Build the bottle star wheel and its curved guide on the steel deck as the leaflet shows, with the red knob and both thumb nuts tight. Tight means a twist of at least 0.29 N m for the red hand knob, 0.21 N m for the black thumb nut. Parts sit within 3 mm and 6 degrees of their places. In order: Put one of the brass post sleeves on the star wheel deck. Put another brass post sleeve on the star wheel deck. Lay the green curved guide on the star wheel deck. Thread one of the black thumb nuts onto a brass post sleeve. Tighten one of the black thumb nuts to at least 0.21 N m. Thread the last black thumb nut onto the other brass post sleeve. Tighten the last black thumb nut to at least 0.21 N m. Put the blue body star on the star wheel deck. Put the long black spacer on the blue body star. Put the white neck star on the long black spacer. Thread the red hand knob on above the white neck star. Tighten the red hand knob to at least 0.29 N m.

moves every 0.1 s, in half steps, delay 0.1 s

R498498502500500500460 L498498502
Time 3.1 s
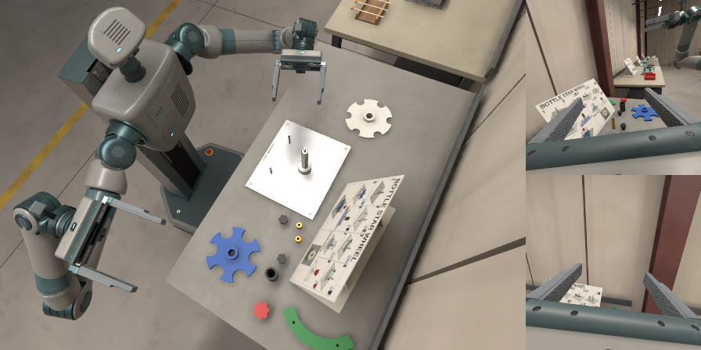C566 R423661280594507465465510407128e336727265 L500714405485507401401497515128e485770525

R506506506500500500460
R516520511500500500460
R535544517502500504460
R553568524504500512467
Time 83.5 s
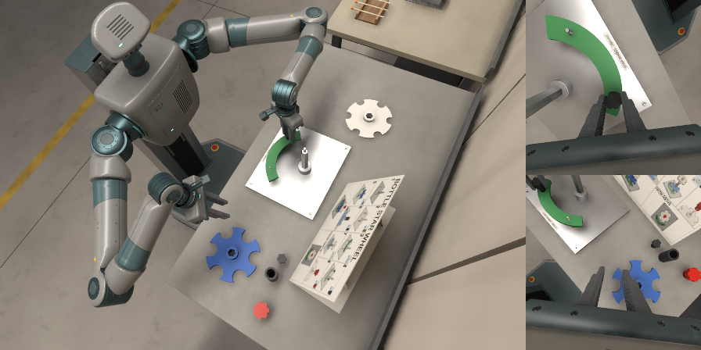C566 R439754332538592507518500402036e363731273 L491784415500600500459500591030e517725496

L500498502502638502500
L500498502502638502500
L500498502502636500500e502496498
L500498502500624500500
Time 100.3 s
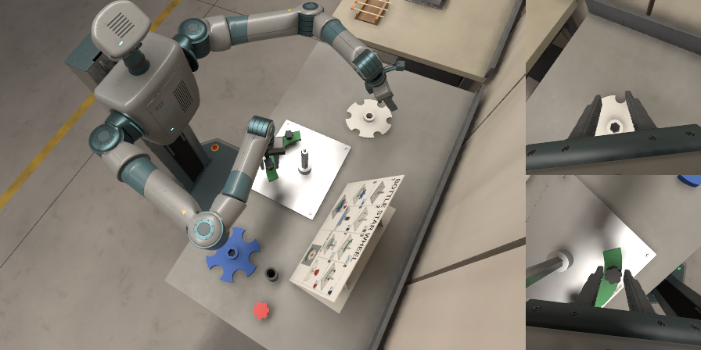C566 R472783383500600500404500474043e433725308 L590774438549587504509499400049e515730508

R498498500500368500500
R496498500500364500500
R496498500500362500500
R498498500500360498500
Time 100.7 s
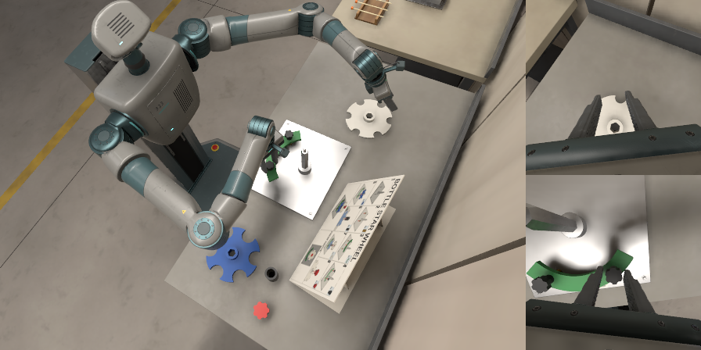C566 R472783383500600500441500419043e433724308 L590773438549587504509499400049e515730508

R498498500500360498500
R498498498500360498500
R498498498500362500500
R498498500500362500500
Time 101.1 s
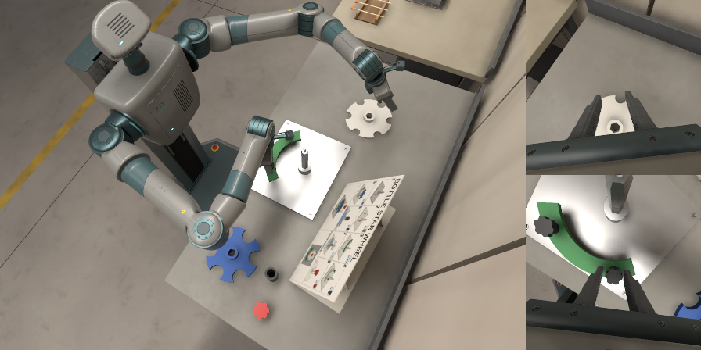C566 R472783383500600500526500403043e433724308 L590773438549587504509499400049e515730508

R498498500500362500500
R496498500500362498500e500490500
R496498500500362498500
R496498500500360500500
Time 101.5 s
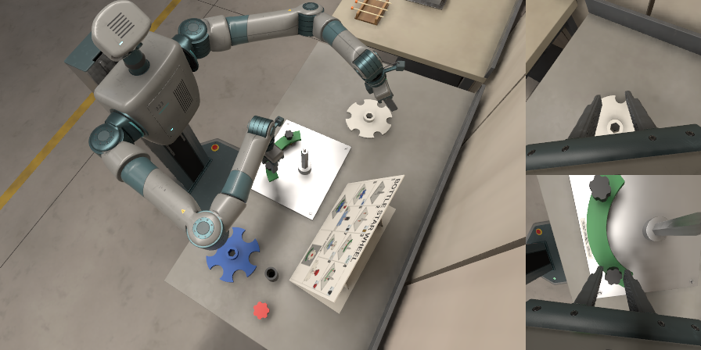C566 R472783383501600500581500442043e433722308 L590774438549587504509499400049e515730508

R498498500500360500500
R498498500500360500500
R498498498500362500500
R498498498500362498500
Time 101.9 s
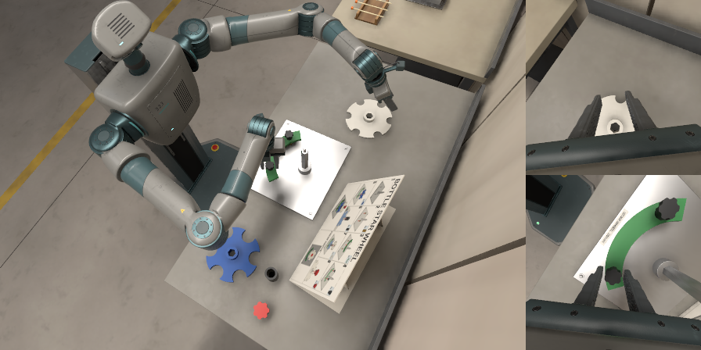C566 R472783383500600501598500518043e433722308 L590774438549587504509499400049e515730508

R498498498500362498500
R496498500500360498500
R496500500498360500500
R496500500498362500500
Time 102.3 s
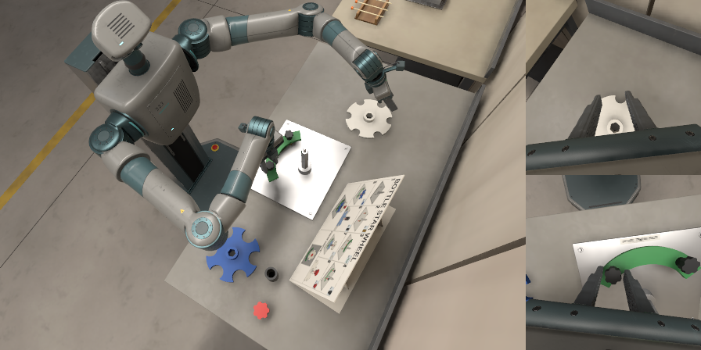C566 R472783383500600501557499582043e432722308 L590773438549587504509499400049e515730508

R498498500498368500500
R498498500500396500500
R498498500500432500476
R498498500500464500500
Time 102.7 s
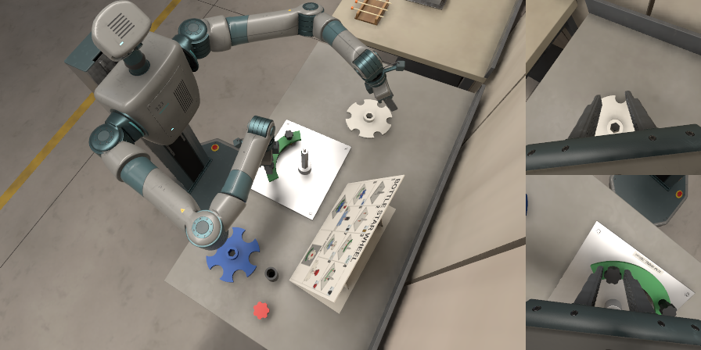C566 R472783383500600500497500600035e433722308 L590773438549587504509499400049e515730508

R498498500500484498500
hold
hold
hold
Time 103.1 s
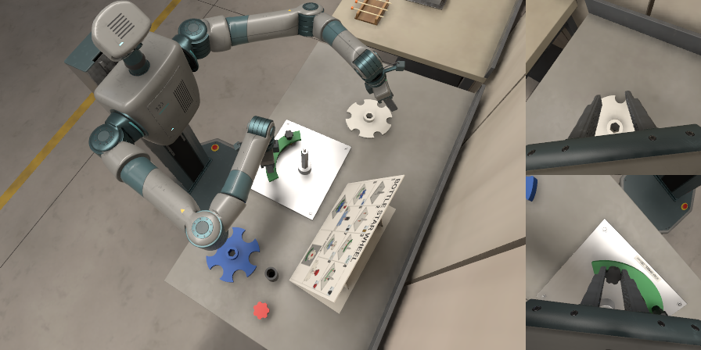C566 R472783383500600500490500599031e433722308 L590773438549587504509499400049e515730508

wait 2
R498498500500544500500
R498498500500588500500
R498498502500622500500e502500502
R498498502502636500500
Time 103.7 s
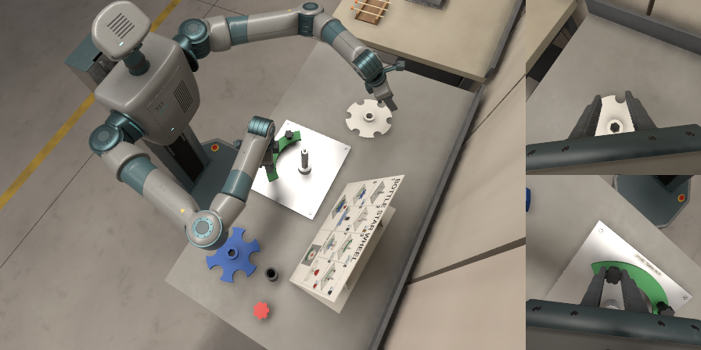C566 R472783383500600500518500598031e433722308 L590773438549587504509499400049e515730508

R498498502502640500500
R498498502502640500500
R498498502502640500500
R498498502502640500500
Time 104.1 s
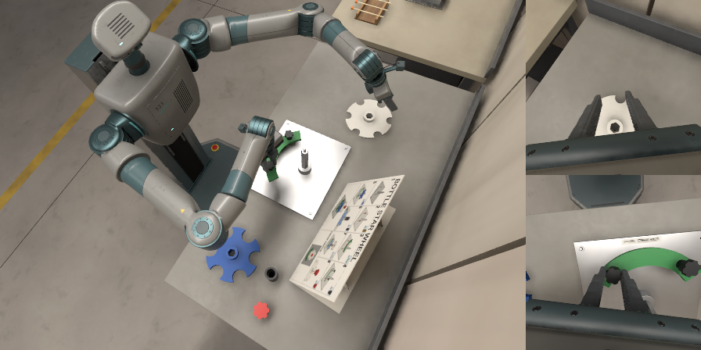C566 R472783383500600500582500557031e433722308 L590773438549587504509499400049e515730508

R498498502502642500500
R498498502502642500500
R498498502502642500500e498502498
R498498502502640500500
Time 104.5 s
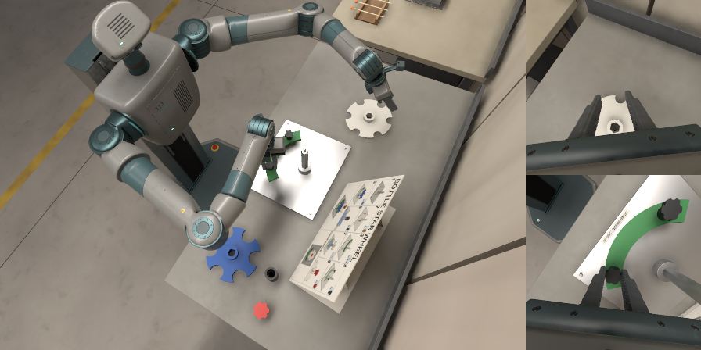C566 R472783383500600500598500481031e433723308 L590773438549587504509499400049e515730508

R498498502502640500500
R498498502502640500500
R498498502502642500500
R498498502502642500500
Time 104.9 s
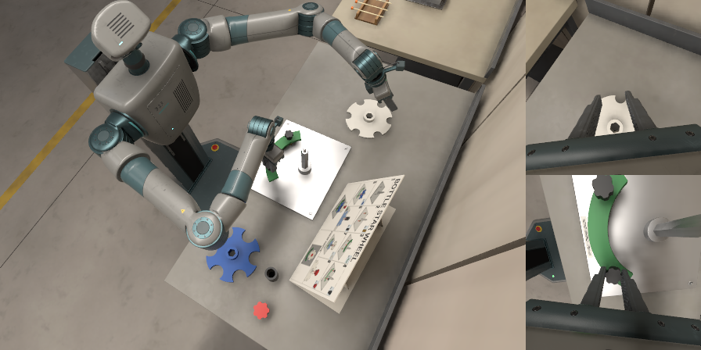C566 R472783383500600500556500417031e433723308 L590773438549587504509499400049e515730508

R498498502502642500500
R498498502502642500500
R498498502502640500500
R498498502502636500500
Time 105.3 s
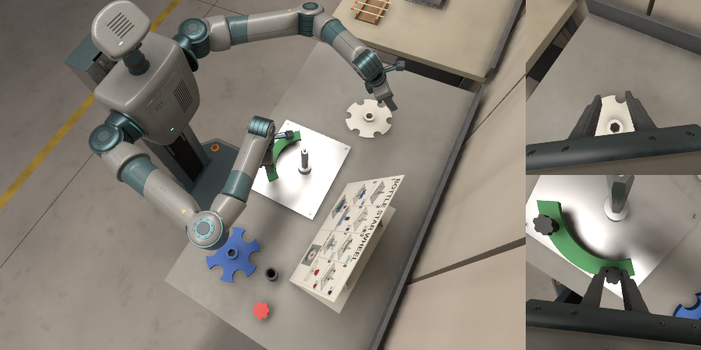C566 R472783383500600500479500402031e433724308 L590773438549587504509499400049e515730508

R498498502502612498500
R498498502500584498500
R498498502500562500500e498498496
R498498502502552498500
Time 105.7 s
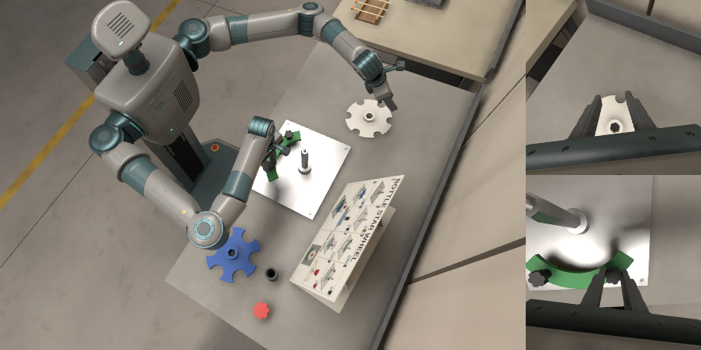C566 R472783383500600500424500435031e433725309 L590774438549587504509499400049e515730508

R498498502502548498500
R498498502502552500500
R498498502502576500500
R498498502500598498500
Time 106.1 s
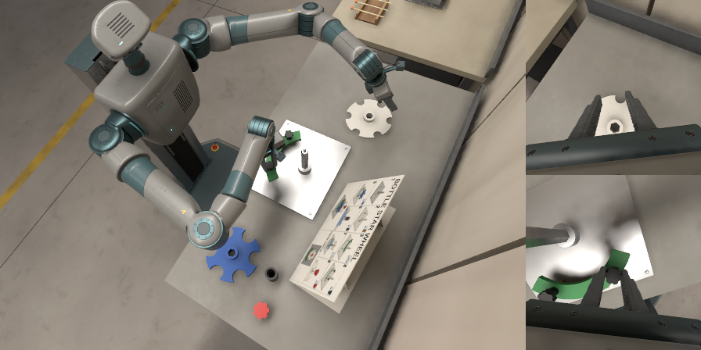C566 R472783383500600500410500456031e433724308 L590773438549587504509499400049e515730508

R498498502500590498500
R498498502502564500512
hold
hold
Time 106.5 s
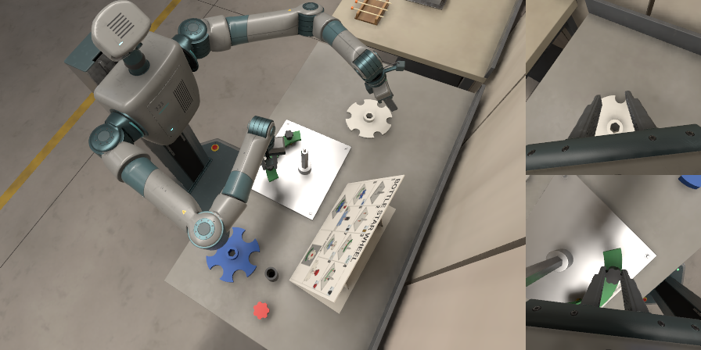C566 R472783383500600500400500500043e433725309 L590773438549587504509499400049e515730508

R496498498500504498500
R496498498500494498500
R496498498500458498500
R498498500500416500500
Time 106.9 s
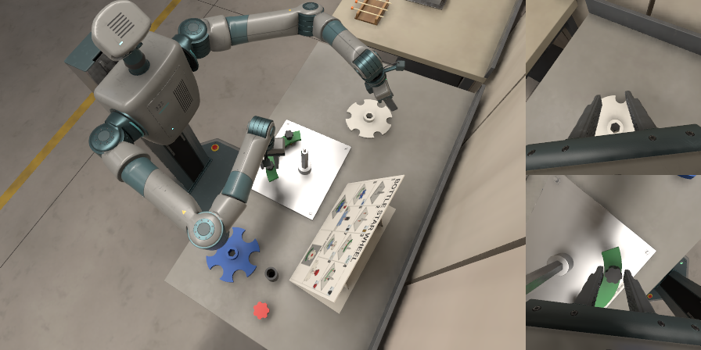C566 R472783383500600501400500501043e433725308 L590773438549587504509499400049e515730508

R498500500498382500500
R498500500498368500500
R498498500500364498500
R498498498500362498500
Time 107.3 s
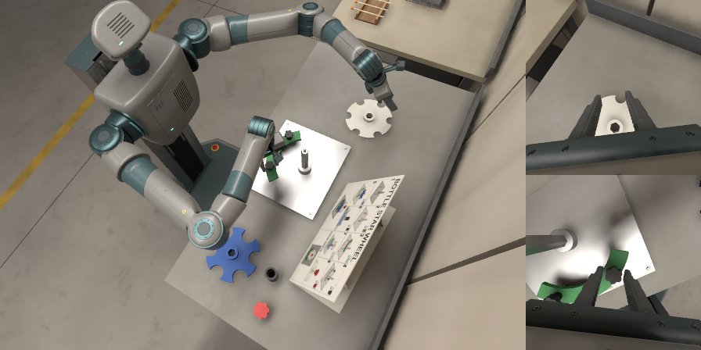C566 R472783383500600500419500441043e433724308 L590774438549587504509499400049e515730508

R498498498500362498500
R498498500500362500500
R498498500500362500500
R498498500500362500500
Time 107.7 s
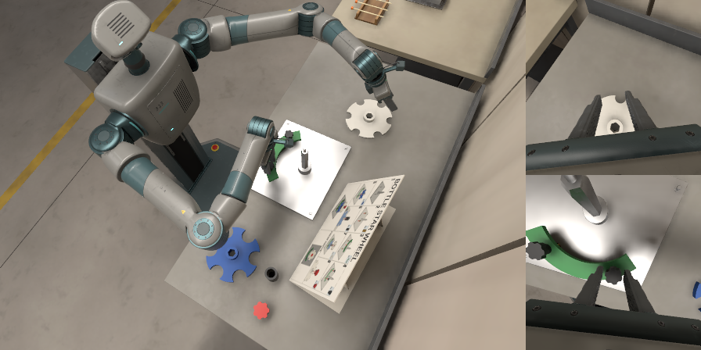C566 R472783383500600500484500401043e433724308 L590773438549587504509499400049e515730508

R496498500500362498500
R496498500500362498500
R496498500500360498500
R498498500500360500500
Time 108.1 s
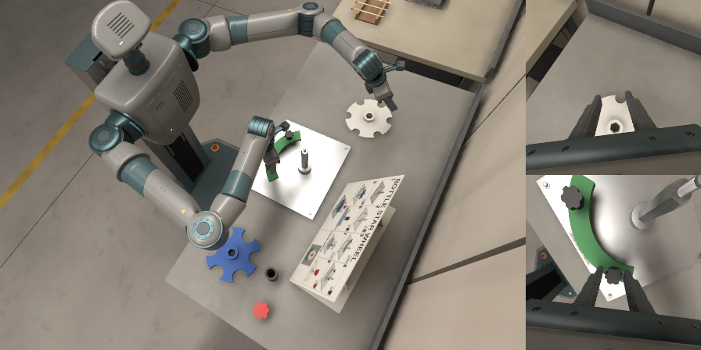C566 R472783383500600500559500419043e433723308 L590773438549587504509499400049e515730508

R498498498500362500500
R498498498500362500500e500494500
R498498500500362500500
R496498500500362498500
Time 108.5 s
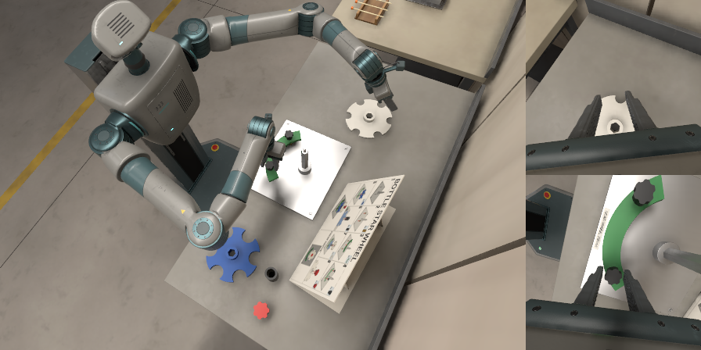C566 R472783383500600501599500485043e433722308 L590773438549587504509499400049e515730508

R496498500500362498500
R496498500498362498500
R498498500498362500500
R498500500498362500500
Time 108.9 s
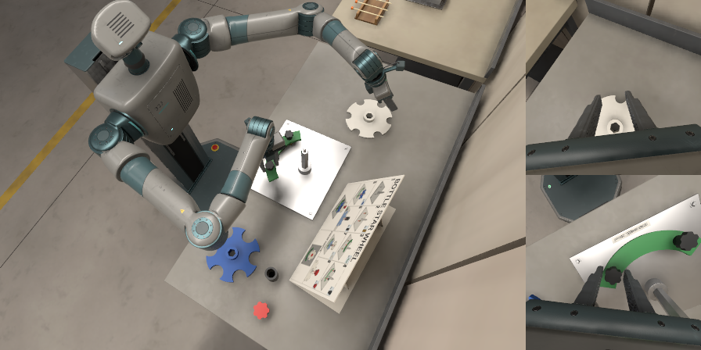C566 R472783383501600500580499560043e433722308 L590773438549587504509499400049e515730508

R498500500500362500500
R498498498500366500500
R498498498500396500500
R498498500500432500476
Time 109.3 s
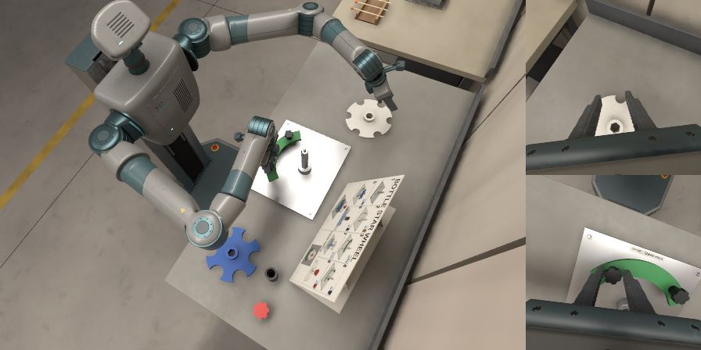C566 R472783383500600500516500599043e433722308 L590774438549587504509499400049e515730508

R496498500500464500500
hold
hold
hold
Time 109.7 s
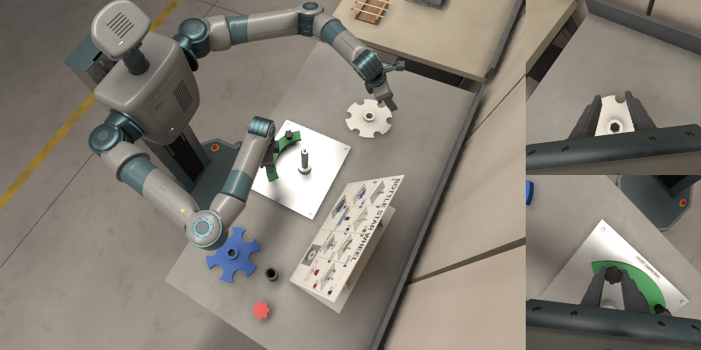C566 R472783383500600500494500600031e433722308 L590774438549587504509499400049e515730508

hold
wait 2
R496498502500544500500
R496498502500588500500
R496498502500622500500
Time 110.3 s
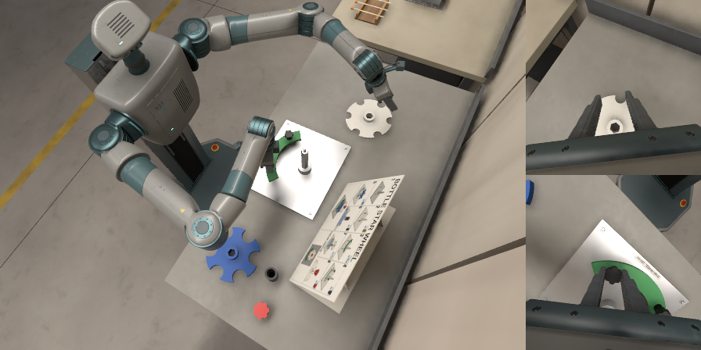C566 R472783383500600500505500600031e433722308 L590774438549587504509499400049e515730508

R496498502500636500500e502500502
R496498502500640500500
R496498502500640500500
R496498502500642500500
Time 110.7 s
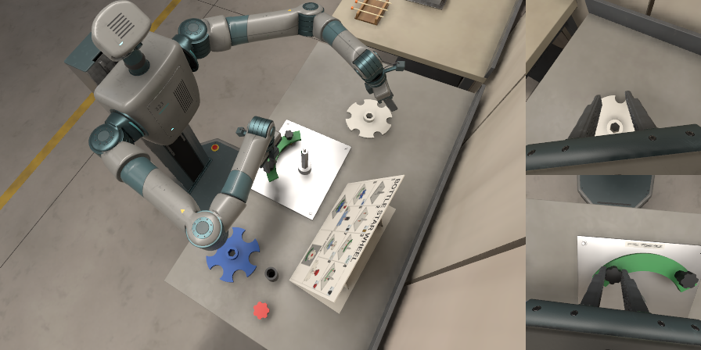C566 R472783383500600500571500570031e433722308 L590774438549587504509499400049e515730508

R498498502502642500500
R498498502502642500500
R498498502502642500500
R498498502502642500500
